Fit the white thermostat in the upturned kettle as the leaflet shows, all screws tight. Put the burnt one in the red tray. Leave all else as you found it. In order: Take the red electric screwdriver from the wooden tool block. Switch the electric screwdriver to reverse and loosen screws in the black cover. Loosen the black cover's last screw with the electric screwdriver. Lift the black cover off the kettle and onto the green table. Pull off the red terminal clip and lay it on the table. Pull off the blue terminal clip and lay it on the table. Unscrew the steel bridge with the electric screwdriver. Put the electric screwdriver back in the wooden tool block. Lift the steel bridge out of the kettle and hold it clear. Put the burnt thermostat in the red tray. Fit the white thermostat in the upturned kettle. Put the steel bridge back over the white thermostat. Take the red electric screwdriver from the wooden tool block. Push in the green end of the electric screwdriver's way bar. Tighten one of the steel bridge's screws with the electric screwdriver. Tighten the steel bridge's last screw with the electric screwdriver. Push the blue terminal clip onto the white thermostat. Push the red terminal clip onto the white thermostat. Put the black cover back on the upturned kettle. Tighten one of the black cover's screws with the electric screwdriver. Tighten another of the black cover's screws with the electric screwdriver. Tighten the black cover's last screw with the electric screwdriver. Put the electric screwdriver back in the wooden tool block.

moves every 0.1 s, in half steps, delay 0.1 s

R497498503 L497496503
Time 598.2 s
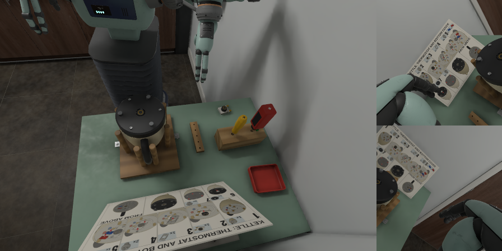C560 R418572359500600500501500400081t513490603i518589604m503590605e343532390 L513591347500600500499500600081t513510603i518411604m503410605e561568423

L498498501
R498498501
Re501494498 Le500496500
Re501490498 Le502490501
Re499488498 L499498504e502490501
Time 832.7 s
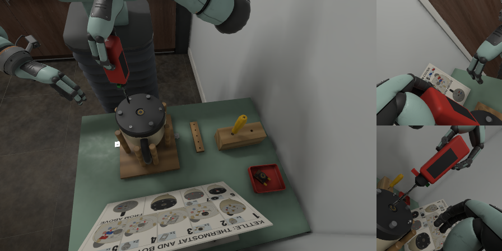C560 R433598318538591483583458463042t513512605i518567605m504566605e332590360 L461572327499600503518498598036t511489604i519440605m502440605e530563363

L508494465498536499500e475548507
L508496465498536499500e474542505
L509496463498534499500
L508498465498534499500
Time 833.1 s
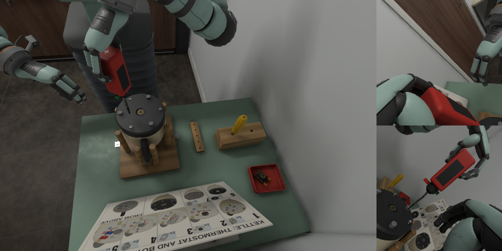C560 R433598319538591483583458463042t513512605i518567605m504566605e332590360 L463572318499600502544498590036t511489604i519441605m503440605e525573365

L506504475498526499500
L505508485498516501500
L504506495498508499500
hold
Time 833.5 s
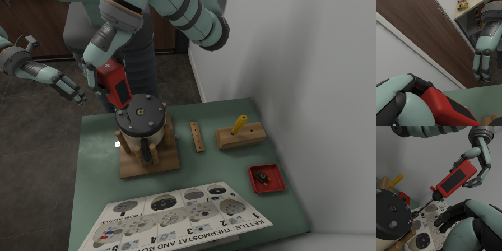C560 R433598318538591483583458463042t513512605i518567605m504566605e332590360 L465574311499600502561499579036t511489604i519441605m503440605e521577365

hold
L499494504
hold
hold
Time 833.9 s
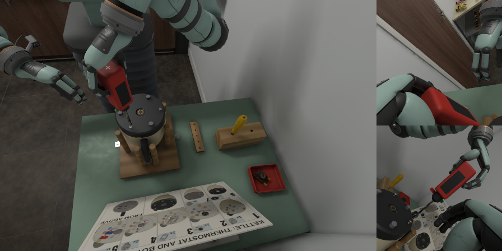C560 R433598319538591483583458463042t513512605i518567605m504566605e332590360 L465574311499600501562499578036t511489604i519441605m503440605e521577365

hold
L499498502
L497500503
L497502503
L499504502
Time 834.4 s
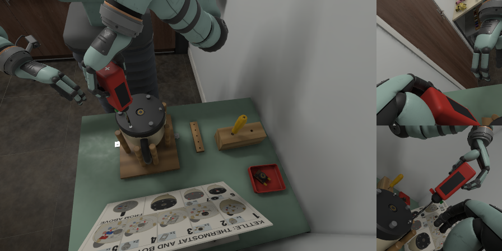C560 R433598319538591483583458463042t513512605i518567605m504566605e332590360 L464575311499600502562499578036t511489604i519441605m503440605e521578365

L501502502
hold
hold
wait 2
L501504502
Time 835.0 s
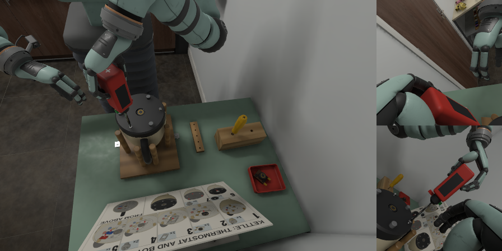C560 R433598319538591483583458463042t513512605i518567605m504566605e332590360 L464576311499600502562499578036t511489604i519441605m503440605e521578366

L499512502
L499512504
L501510502
hold
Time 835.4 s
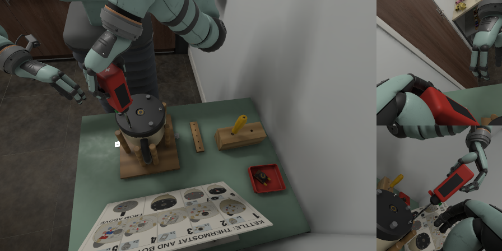C560 R433598319538591483583458463042t513512605i518567605m504566605e332590360 L464576311499600501562500578036t511489604i519441605m503440604e520579366

hold
hold
L501510502
hold
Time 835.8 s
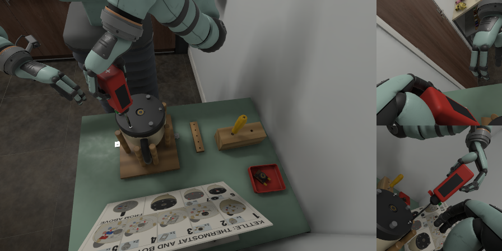C560 R433598319538591483583458463042t513512605i518567605m504566605e332590360 L464577311499600501562499578036t511489604i519441605m503440604e520579366

hold
hold
hold
hold
